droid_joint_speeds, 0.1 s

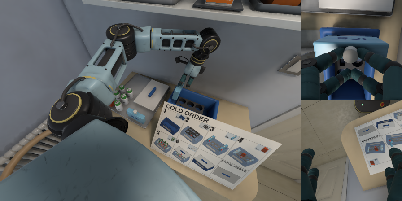R joints 115 68 -80 120 117 -113 -32, 353 -259 388, 0 0 -100, 0 100 0, 112, tips 19 -66 131, 19 66 131, -19 66 131, -19 -66 131. L joints 102 40 -99 88 -85 95 65, 520 217 242, -3 12 -99, 95 31 1, 15, tips 19 14 130, 19 -18 131, -19 -6 127, -19 5 127. Torso joints 782. Base. Head 46 53. Camera 106 53 624, 42 43 -80, 72 -70 0

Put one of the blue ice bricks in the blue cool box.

[0.00, 0.00, 0.00, 0.00, 0.00, 0.00, 0.00, 0.00, 0.000, 0.000, 0.000, 0.000, 0.000, 0.000, 0.000, 0.000, 0.000, 0.000, 0.000, 0.000, -0.03, -0.11, 0.05, 0.03, -0.11, -0.07, -1.08, 1.00, 0.000, 0.000, 0.000, 0.000, 0.000, 0.000, 0.000, 0.000, 0.000, 0.000, 0.000, 0.000, 0.000, 0.000, 0.000, 0.00, 0.00, 0.00]
